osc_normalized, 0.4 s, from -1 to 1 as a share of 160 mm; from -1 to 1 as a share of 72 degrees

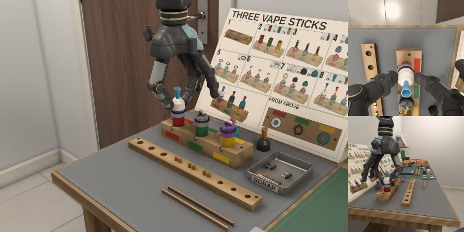R 661 283 104, 1 1 -100, 100 5 1, 26, tips 0 -25 175, 30 95 176, 0 24 178, -30 95 176. Camera 145 -393 448, 54 73 -42, 79 -61 -3

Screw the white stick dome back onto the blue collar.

[0.011, 0.000, -0.001, 0.002, 0.006, -0.570, 0.85, 0.000, 0.000, 0.000, 0.000, 0.000, 0.000, 0.000, 0.000, 0.000, 0.000, 0.000, 0.000]
